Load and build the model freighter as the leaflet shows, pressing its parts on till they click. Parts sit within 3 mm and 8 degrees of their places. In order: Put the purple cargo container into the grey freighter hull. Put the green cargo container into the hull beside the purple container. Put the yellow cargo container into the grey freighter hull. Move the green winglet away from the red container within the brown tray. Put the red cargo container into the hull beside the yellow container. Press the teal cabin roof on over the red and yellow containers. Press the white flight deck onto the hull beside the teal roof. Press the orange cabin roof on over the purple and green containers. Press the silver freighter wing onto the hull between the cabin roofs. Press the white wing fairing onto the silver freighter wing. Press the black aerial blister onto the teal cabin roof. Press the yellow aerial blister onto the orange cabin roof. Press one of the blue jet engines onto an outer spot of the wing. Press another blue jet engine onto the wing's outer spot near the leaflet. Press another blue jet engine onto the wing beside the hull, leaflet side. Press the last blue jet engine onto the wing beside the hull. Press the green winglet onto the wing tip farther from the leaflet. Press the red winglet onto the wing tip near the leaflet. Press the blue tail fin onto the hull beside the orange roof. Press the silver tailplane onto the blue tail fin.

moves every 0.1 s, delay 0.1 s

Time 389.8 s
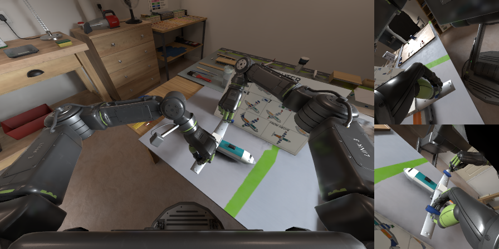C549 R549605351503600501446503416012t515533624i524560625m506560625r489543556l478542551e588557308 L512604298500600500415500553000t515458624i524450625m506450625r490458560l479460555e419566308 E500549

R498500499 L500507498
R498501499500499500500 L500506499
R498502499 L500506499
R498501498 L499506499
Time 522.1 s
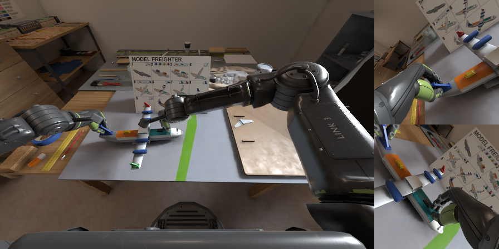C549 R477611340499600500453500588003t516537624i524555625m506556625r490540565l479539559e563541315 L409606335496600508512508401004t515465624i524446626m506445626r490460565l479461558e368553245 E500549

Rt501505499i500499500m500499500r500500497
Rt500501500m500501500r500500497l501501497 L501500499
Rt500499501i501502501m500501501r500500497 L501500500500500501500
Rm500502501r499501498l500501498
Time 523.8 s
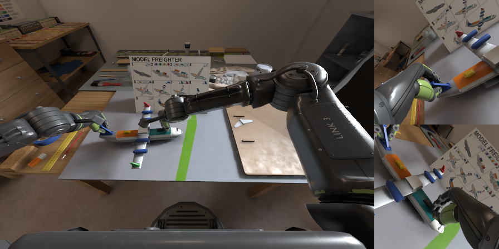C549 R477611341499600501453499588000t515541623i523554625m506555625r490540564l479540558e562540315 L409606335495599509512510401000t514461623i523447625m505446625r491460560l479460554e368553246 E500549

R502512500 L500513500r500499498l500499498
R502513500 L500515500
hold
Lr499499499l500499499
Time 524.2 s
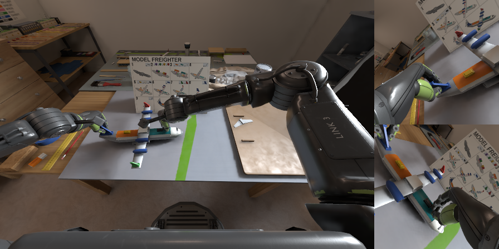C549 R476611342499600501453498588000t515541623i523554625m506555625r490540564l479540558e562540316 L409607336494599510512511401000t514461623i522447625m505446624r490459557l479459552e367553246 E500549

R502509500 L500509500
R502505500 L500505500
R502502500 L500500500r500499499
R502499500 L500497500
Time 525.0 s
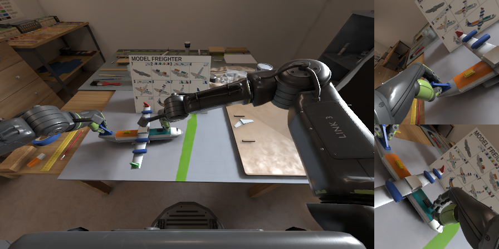C549 R477609340500600500453500588002t515538624i523556625m506556625r490540564l479540558e563539314 L409606334495600507512508401000t514461623i522447625m505446625r490457556l478458551e368553245 E500549

R501497499l500500501
hold
hold
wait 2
L501499499
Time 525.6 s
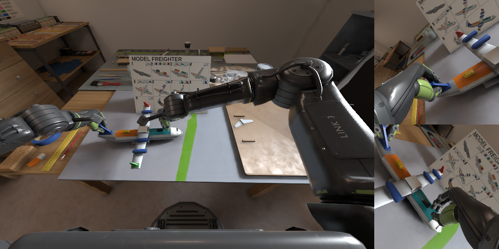C549 R477608340500600500453500588004t515537624i524556625m506556625r490541566l479539559e563538314 L409605334495600508512508401000t514461623i522447625m505446625r490457556l478458551e368553245 E500549

L501501499t504471486i498515493m500514492
Lt501490497i500505498m500505498
Lt500501500i499499500m500499500
Lt500503500i499497500m500497500
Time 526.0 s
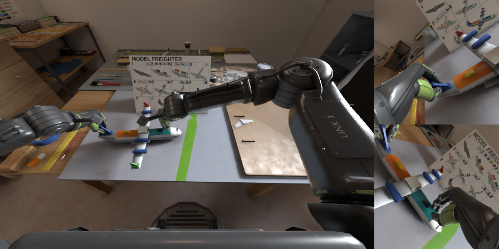C549 R477608340500600500453500588004t515537624i524556625m506556625r490541566l479539559e563538314 L409606334495600508512508401001t514462624i523446625m505446625r490457556l478458551e368553245 E500549

Lt500504500i499495500m500495500
Lt501504500i500494500m500495500r500500503l500502504
Li501495500m501496500r500501504l500501503
Lr500502507l501502505
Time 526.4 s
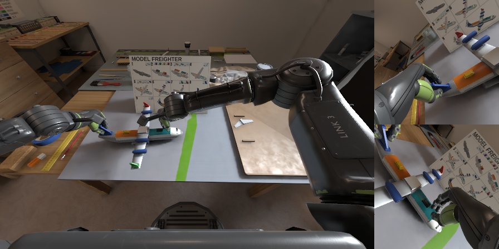C549 R477608340500600500453500588004t515537624i524556625m506556625r490541566l479539559e563538314 L409605334495600508512509401012t514467624i522440625m505440625r490458558l478459553e368553245 E500549

R501498499 L500499499i501499500r500501504l500500503
R501492499 L500493499r500499503l500500503
R501484499 L501486499r500500502l500500502
R501476499 L502479499r500500502
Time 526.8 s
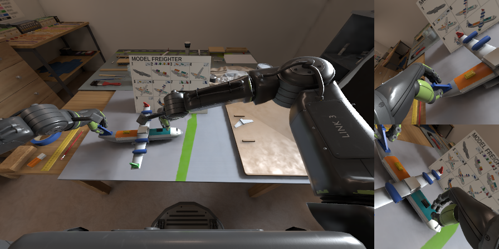C549 R477606340500600500453500588004t515537624i524556625m506556625r490541566l479539559e563538314 L409604334495600508512509401014t515468624i523439625m506439625r490458563l478460557e368552245 E500549

R501470499e502482496 L501474499l500500501
R501465500e502478495 L501469500r500501501l500500501
R501464500e502481495 L501467500r500501501
R501470500e501484495 L501473499
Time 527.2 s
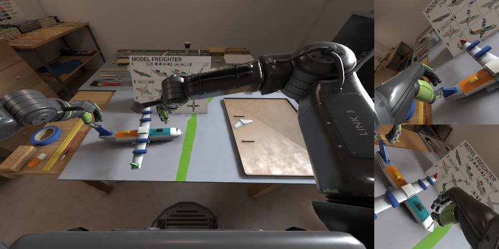C549 R477593340500600500453500588004t515537624i524556625m506556625r490541566l479539559e564531312 L409593334495600508512509401014t515468624i523439625m506439625r490459565l478460559e368551245 E500549

R501479499 L501481499l501501501
R501488499 L501489499
hold
L501499500
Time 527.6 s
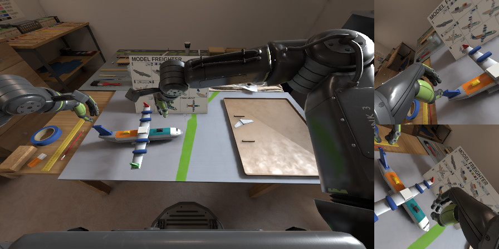C549 R477586340500600500453500588004t515537624i524556625m506556625r490541566l479539559e565526311 L409586334495600508512508401014t515468624i523439625m506439625r490460566l479461560e368550246 E500549

hold
L501499499
Lt500505502i500493502m500503498
Lt500518503i499479503m499514486
Lt500532501i496466501m499518468
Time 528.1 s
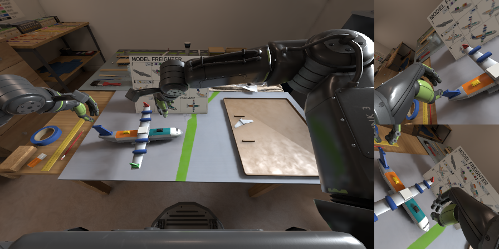C549 R477586340500600500453500588004t515537624i524556625m506556625r490541566l479539559e565526311 L409586334495600508512508401016t515469625i523437626m506440625r490460566l479461560e368550246 E500549

Lt500536498i493466497m500511460
Lt500526496i494478495m501502468
Li496490497m501499483
hold
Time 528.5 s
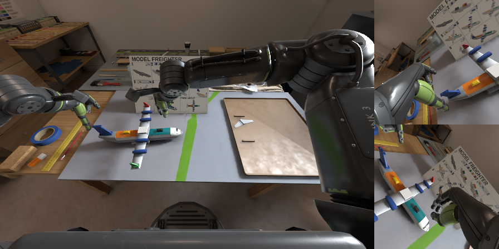C549 R477586340500600500453500588004t515537624i524556625m506556625r490541566l479539559e565526311 L409586334495600508512508401066t515508624i517398625m505456581r490460566l479461560e368550246 E500549

hold
hold
R510499497500499500500
R522498494500497500500
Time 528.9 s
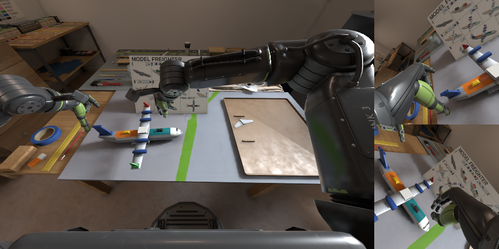C549 R477586340500600500453500588004t515537624i524556625m506556625r490541566l479539559e565526311 L409586334495600508512508401071t515512623i516394624m506456575r490460566l479461560e368550246 E500549

R535497491500495501500
R546497489500494501500
R555497487500493500500e555501480
R559497486500493500500e558502473
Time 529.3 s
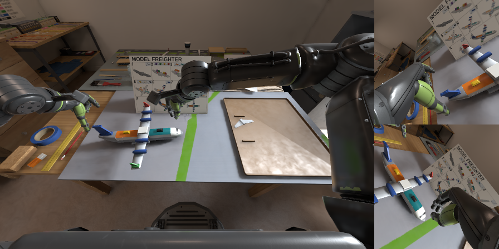C549 R491585337499600500447499585004t515537624i524556625m506556625r490541566l479539559e581527307 L409586334495600508512508401071t515512623i516394624m506456575r490460566l479461560e368550246 E500549

R560497485499492500500e558507467
R560496485499492500500e556511461
R561496486500492499500e554514455
R561497485500492499500e549515450
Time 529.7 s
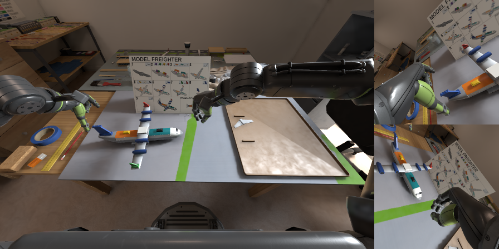C549 R517584331499600500438499578004t515537624i524556625m506556625r490541566l479539559e607530293 L409586334495600508512508401071t515512623i516394624m506456575r490460566l479461560e368550246 E500549

R561497485499492500500
R561497486499492500500
R561497486499491500500
R561497486499491499500
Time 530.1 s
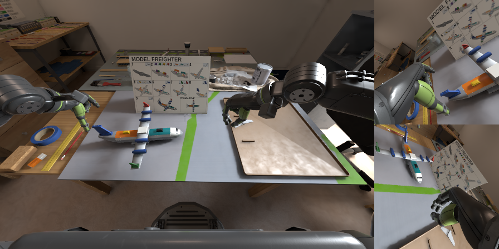C549 R544583325499600501429499570004t515537624i524556625m506556625r490541566l479539559e627538270 L409586334495600508512508401071t515512623i516394624m506456575r490460566l479461560e368550246 E500549

R561497486499492499500
R561497487499492500500
R561497487500492500500
R560497487500492499500
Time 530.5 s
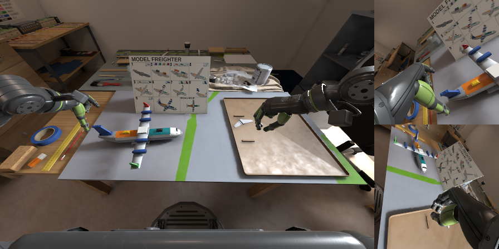C549 R570582319499600501421499561004t515537624i524556625m506556625r490541566l479539559e634548247 L409586334495600508512508401071t515512623i516394624m506456575r490460566l479461560e367550246 E500549

R555497488499493499500
R548498490499493500500
R536498493499495500500
R525498495499497499500
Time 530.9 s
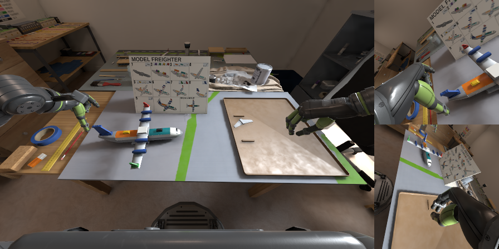C549 R594581314499600501414499552004t515537624i524556625m506556625r490541566l479539559e635553235 L409586334495600508512509401071t515512623i516394624m506456575r490460566l479461560e367550246 E500549

R512498498499498499500
R503499500
hold
hold
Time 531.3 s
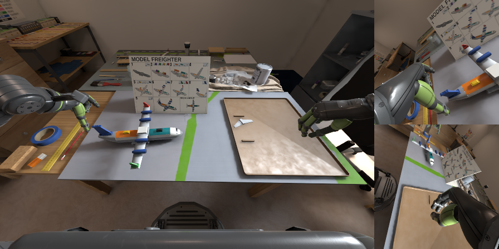C549 R600581313499600500413499549004t515537624i524556625m506556625r490541566l479539559e635553233 L409586334495600508512509401071t515512623i516394624m506456575r490460566l479461560e367550246 E500549

hold
hold
R500500501
R499500502
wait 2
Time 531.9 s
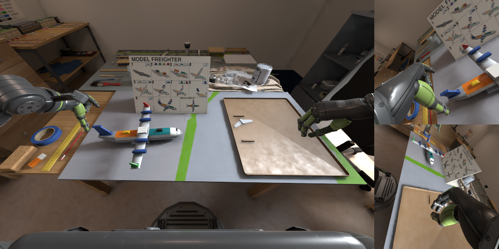C549 R600581313500600500413500549004t515537624i524556625m506556625r490541566l479539559e635553234 L409586334495600508512509401071t515512623i516394624m506456575r490460566l479461560e367550246 E500549

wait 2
B500498500
B500491499
B500478499
B499464498
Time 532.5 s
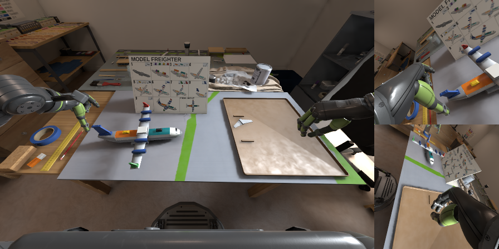C549 R600581313500600500413500549004t515537624i524556625m506556625r490541566l479539559e636553234 L409586334495600508512508401071t515512623i516394624m506456575r490460566l479461560e368550246 E500549

B499453497
B499446496
B499443496
B498445497
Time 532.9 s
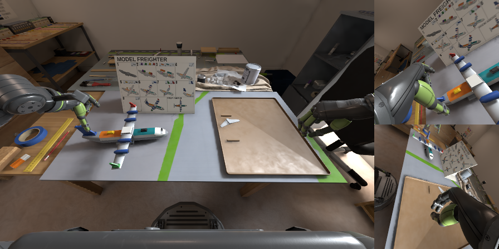C549 R601581313500600500413500549004t515537624i524556625m506556625r490541566l479539559e635553234 L410585334495600508512509401071t515512623i516394624m506456575r490460566l479461560e368550246 E500549

B499450497
B499458497
B499469498
R497498500 B500482499
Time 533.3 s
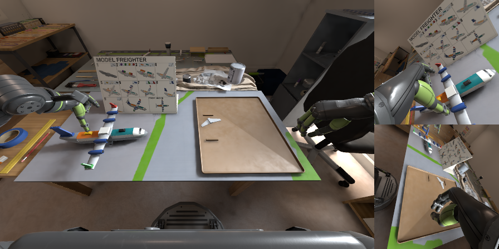C549 R600582313499600500413499549004t515537624i524556625m506556625r490541566l479539559e634553234 L409585334494600508512509401071t515512623i516394624m506456575r490460566l479461560e366550246 E500549

hold
hold
hold
hold
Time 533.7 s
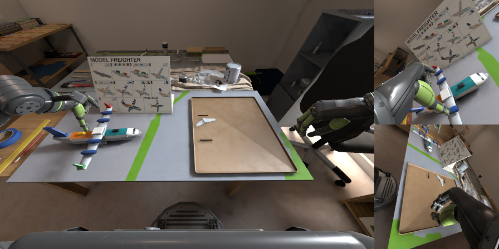C549 R600581313500600500413500549004t515537624i524556625m506556625r490541566l479539559e635553234 L408586334495600508512508401071t515512623i516394624m506456575r490460566l479461560e367550245 E500549

hold
hold
hold
hold
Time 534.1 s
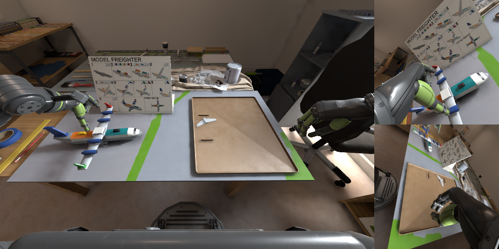C549 R600581313500600500413500549004t515537624i524556625m506556625r490541566l479539559e635553234 L409585334495600508512508401071t515512623i516394624m506456575r490460566l479461560e367550246 E500549

hold
L509500503500503500500t500496501i499505501
L520500506499507500500t500485501i499517499
L533500510498511500500t501484498i500517497
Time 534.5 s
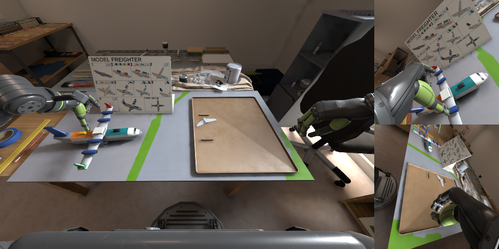C549 R600581313500600500413500549004t515537624i524556625m506556625r490541566l479539559e635553234 L411586335495600508510509401070t515511623i515396624m506456575r490460566l479461560e368550247 E500549

L543499513499514501500t500487495i500514490
L552499515499516501500t500489488i501513484
L557500516498518500500t500490485i501511487
Re500500501 L558500517498519500500t501488488i501510494e521498547
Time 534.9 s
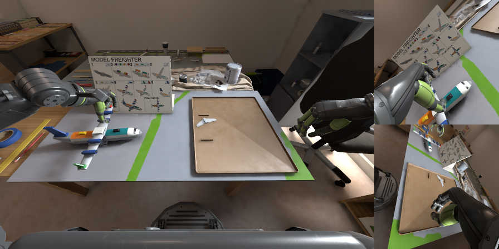C549 R600581313500600500413500549004t515537624i524556625m506556625r490541566l479539559e635553234 L429585340495600507490506401038t515491618i515419614m506456575r490460566l479461560e371551262 E500549

L558500517498519500500t501488494i501509499e526496546
L558499516499519500500t502490498i501505500e529498544
L558499516499519500500t501497500i501504500e532501542
L558499516499519499500e535500539
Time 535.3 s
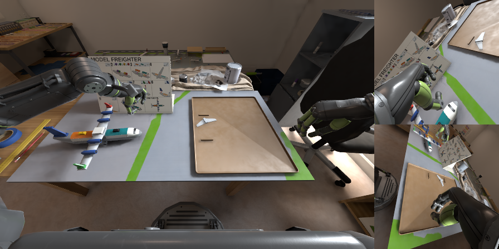C549 R600581313500600500413500549004t515537624i524556625m506556625r490541566l479539559e635553234 L455586348496600504462503408018t517477607i517431608m506456575r490460566l479461560e382550283 E500549

L558500516499519499500t500501500i500502500e539499537
L557500517499518499500t500498500
L557499517499518499500t500496500
L557499516499519499500t500498499i500504499m500500499l500500499
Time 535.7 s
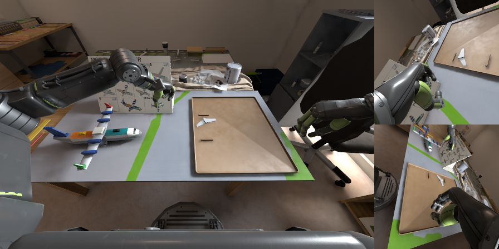C549 R600581313500600500413500549004t515537624i524556625m506556625r490541566l479539559e635553234 L481586355498600502437500422016t517476607i517433608m506456575r490460566l479461560e399550299 E500549

L557499516499519499500t500498500i500501500l501500500
L557500516500519499500t500497499i500503499m500500499l500500499
L554502516500518499500t500499500i500498500m500500501l500500501e556501517
L546511513500515499500m500500501
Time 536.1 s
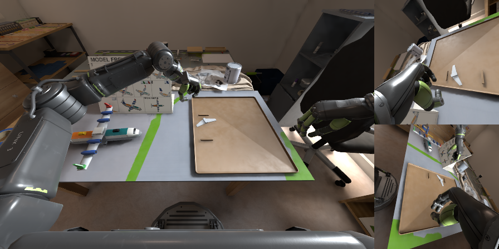C549 R600581313500600500413500549004t515537624i524556625m506556625r490541566l479539559e635553234 L507586362499600500417499444012t517472606i518435607m506456574r490460566l479461559e422551311 E500549

L535521510500511499500t500501500
L521529507500507499500
L509530504501504499500
L502530501
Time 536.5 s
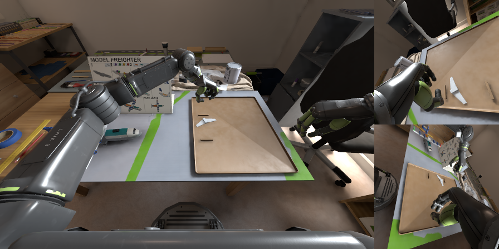C549 R600582313500600500413500549004t515537624i524556625m506556625r490541566l479539559e634553233 L523595367499600499408499460012t517472606i518433607m506456575r490460566l479461560e440556314 E500549

L499528500
L499527499
L499525499e501510499
L499523499
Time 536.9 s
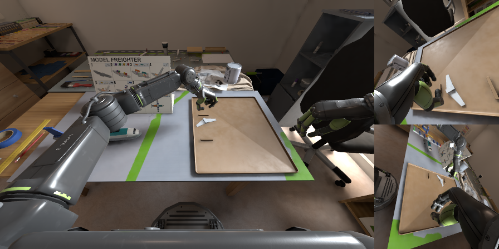C549 R600581313500600500413500549004t515537624i524556625m506556625r490541566l479539559e634553234 L524608367500600500408500462012t517472606i518433607m506456575r490460566l479461560e442563313 E500549

L499518500
L499510499
L499502499
hold
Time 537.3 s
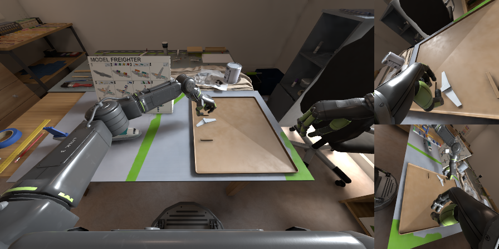C549 R600581313500600500413500549004t515537624i524556625m506556625r490541566l479539559e634553233 L524616367500600500408500462012t517472606i518433607m506456575r490460566l479461560e442567313 E500549

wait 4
L498499499
hold
hold
hold
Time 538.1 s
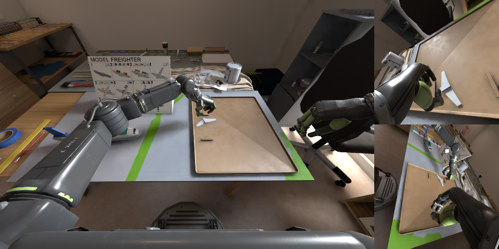C549 R600581313500600500413500549004t515537624i524556625m506556625r490541566l479539559e634553234 L524616367500600500408500462012t517472606i518433607m506456575r490460566l479461560e442567313 E500549

L500506497
L501513496
L502519496
L502521496500499500500
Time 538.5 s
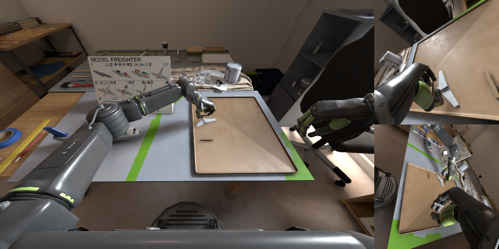C549 R600581313500600500413500549004t515537624i524556625m506556625r490541566l479539559e634553234 L524620367500600500408500461012t517472606i518433607m506456575r490460566l479461560e442569312 E500549

L501518497
L500512499
L499506499
hold
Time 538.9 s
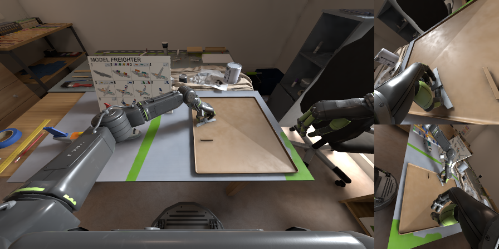C549 R600581313500600500413500549004t515537624i524556625m506556625r490541566l479539559e634553234 L525628366500600499408500461012t517472606i518433607m506456575r490460566l479461560e443573311 E500549

hold
Lt500495500i500505500
hold
Li500505500
Li501505500
